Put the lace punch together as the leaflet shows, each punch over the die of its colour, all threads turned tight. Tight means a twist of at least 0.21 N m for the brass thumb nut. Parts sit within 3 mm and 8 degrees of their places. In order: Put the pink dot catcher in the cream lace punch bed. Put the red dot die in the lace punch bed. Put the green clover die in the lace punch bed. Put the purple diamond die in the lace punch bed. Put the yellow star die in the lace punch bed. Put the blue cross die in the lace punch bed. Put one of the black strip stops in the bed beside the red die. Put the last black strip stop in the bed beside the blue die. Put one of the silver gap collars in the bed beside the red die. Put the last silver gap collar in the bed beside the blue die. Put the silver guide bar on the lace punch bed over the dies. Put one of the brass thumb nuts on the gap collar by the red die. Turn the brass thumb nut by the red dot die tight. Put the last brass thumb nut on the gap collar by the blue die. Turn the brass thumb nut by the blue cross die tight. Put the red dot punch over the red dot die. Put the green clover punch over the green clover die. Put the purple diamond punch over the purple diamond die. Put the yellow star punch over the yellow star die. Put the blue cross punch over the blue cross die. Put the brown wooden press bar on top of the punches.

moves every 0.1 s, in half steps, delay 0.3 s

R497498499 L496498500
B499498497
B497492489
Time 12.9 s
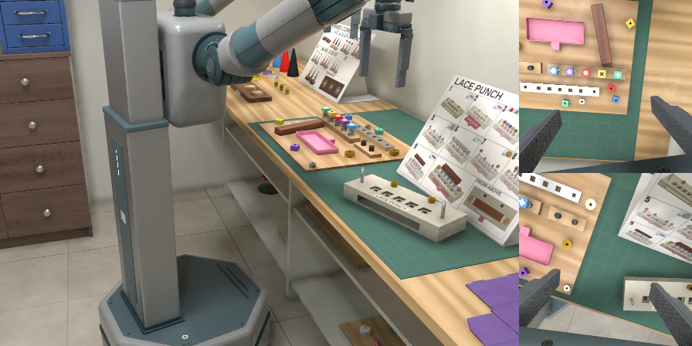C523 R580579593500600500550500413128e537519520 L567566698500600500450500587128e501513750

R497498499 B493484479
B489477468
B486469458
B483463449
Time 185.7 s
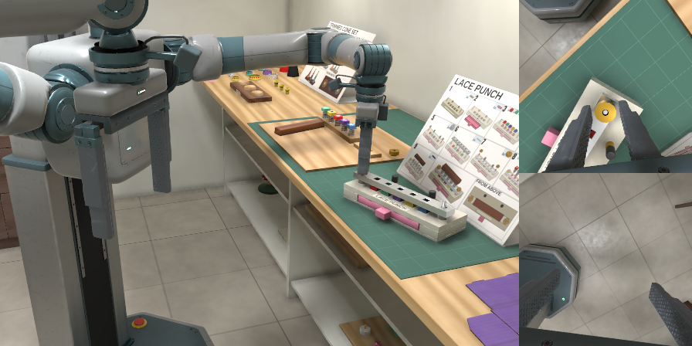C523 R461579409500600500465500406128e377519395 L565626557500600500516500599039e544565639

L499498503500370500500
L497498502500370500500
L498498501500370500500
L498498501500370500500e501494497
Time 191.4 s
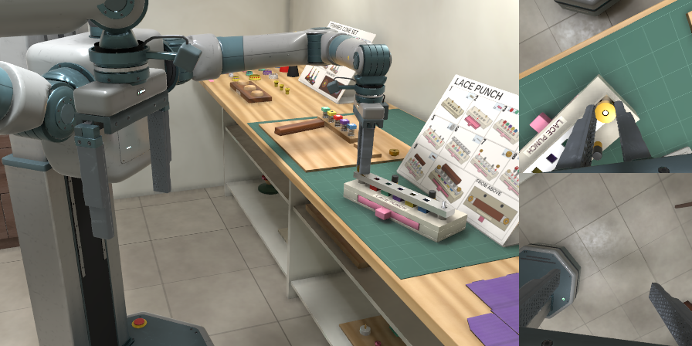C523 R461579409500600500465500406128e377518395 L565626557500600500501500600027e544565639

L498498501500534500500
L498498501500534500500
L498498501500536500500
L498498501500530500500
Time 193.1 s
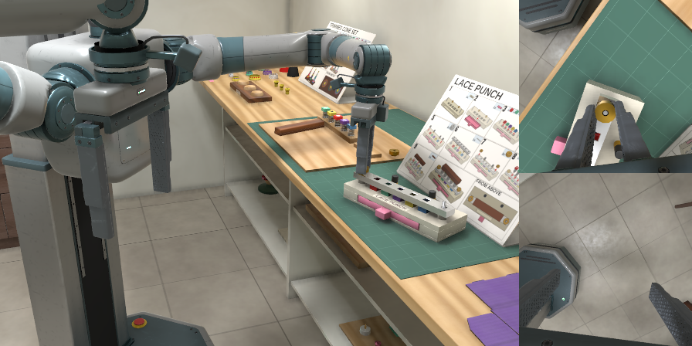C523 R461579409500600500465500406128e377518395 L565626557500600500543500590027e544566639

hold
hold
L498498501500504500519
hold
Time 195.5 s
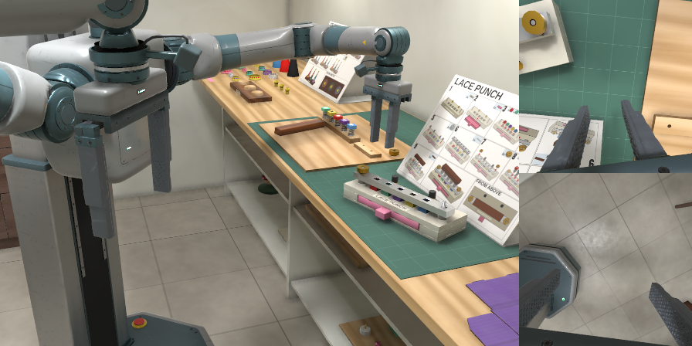C523 R461579409500600500465500406128e377519395 L584622592500600500443500582046e534564659

L541512581501426497500e487498517
L541512581502426499500
L543512579502428499500
L538522575500430500500
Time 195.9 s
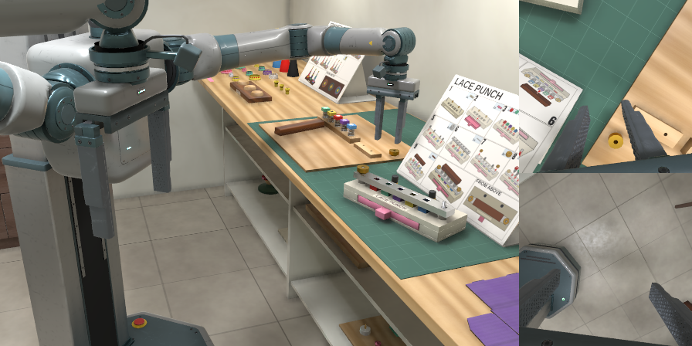C523 R461579409500600500465500406128e377519395 L591624606500600499413500550046e530565664

L533532564502432499500
L521538546501448497500
L510536524501468497500
L504524510
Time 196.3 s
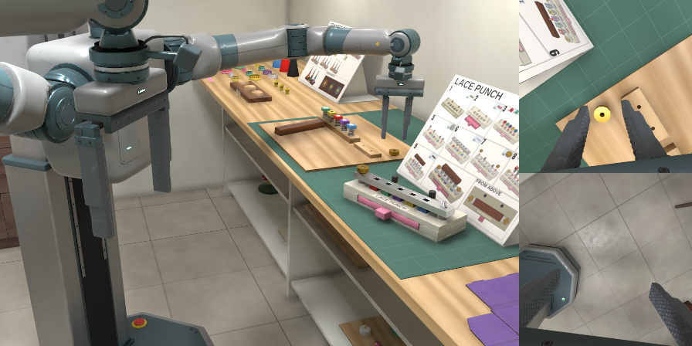C523 R461579409500600500465500406128e377519395 L599628619499600500400499508046e528565666

L499510503500494500500
hold
hold
hold
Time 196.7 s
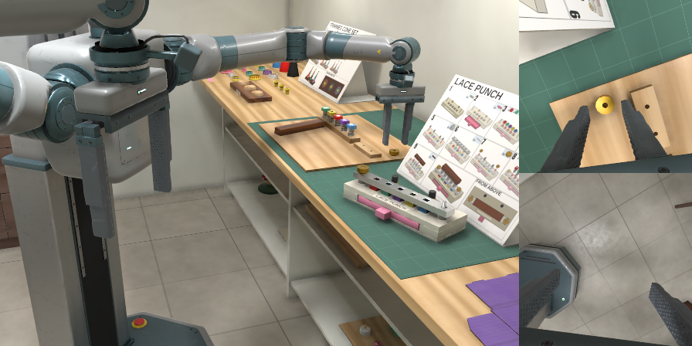C523 R461579409500600500465500406128e377519395 L601633624500600500401500489046e528568667

hold
hold
L499498498
hold
hold
L497498499
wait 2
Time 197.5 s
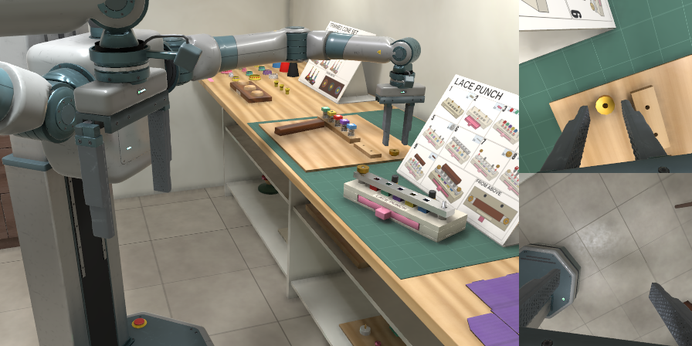C523 R461579409500600500465500406128e377518395 L601634624500600500401500488046e528568667

L498512501
L498526501
L499534503502500499500
L498532501
L498522501
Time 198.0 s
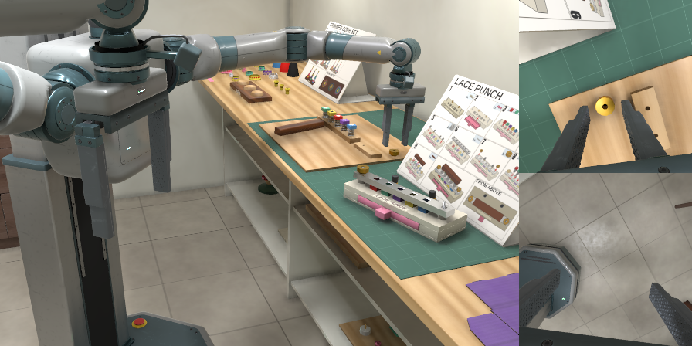C523 R461579409500600500465500406128e377518395 L601635624500600500401500488046e528568667

L497514499
L498508501
hold
hold
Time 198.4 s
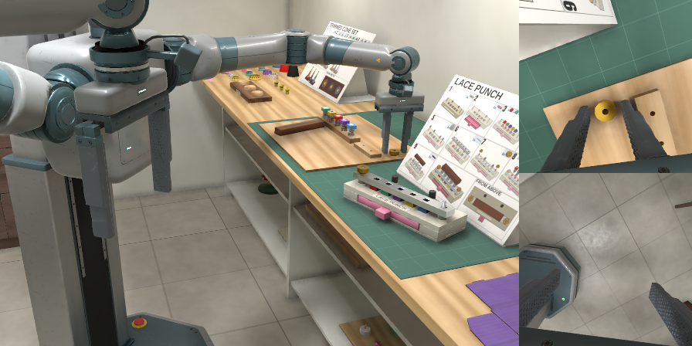C523 R461579409500600500465500406128e377518395 L601640624500600501401500488046e528570667

hold
L497498499500500500460
L497498499500500500460
L497498499500500500469
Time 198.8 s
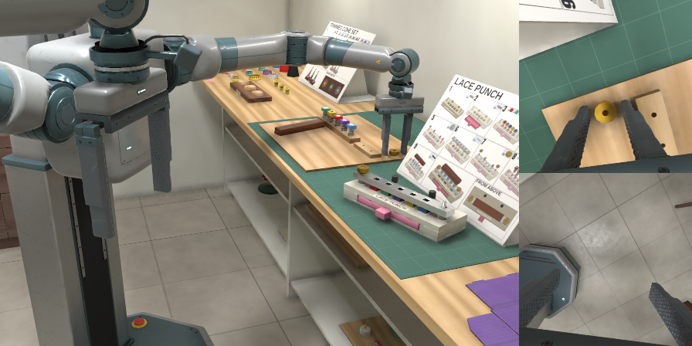C523 R461579409500600500465500406128e377518395 L601641624500600501401500488046e528571667

hold
L496484498
L492460491499498498500
L480444475499488498500
L460444454500472500500
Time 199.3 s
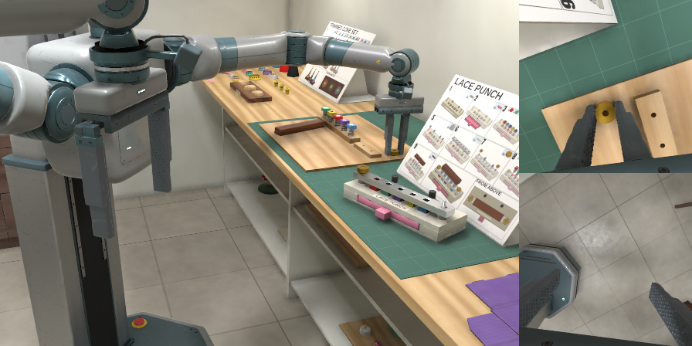C523 R461579409500600500465500406128e377518395 L601641624500600501401500488027e528571667

L444456433500460500500
L435470423498454501500e505488497
L438478416498452501500e509490487
L445482412498452501500e518490477
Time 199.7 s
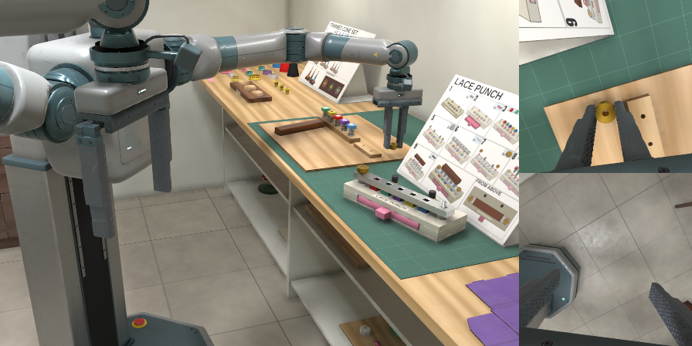C523 R461579409500600500465500406128e377518395 L598634620501600500402501482027e527568668

L457482404498452501500e527490464
L468482400498454501500e536490452
L480482397498454501500e545496436
L489482396500452500500e547494428
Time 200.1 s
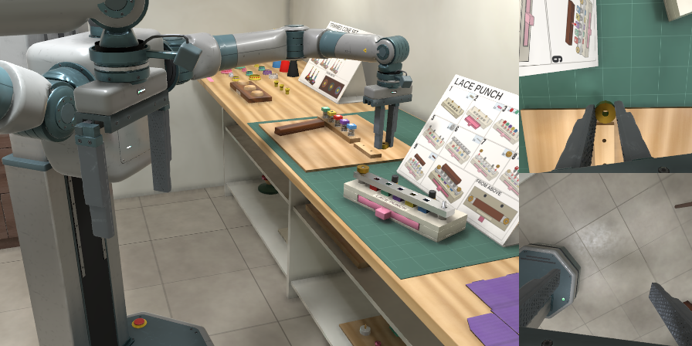C523 R461579409500600500465500406128e377518395 L588629606501600500411501455027e528567667

L496482396500452500500
L504482396500452500500
L508480396498452501500
L512482395499452498500
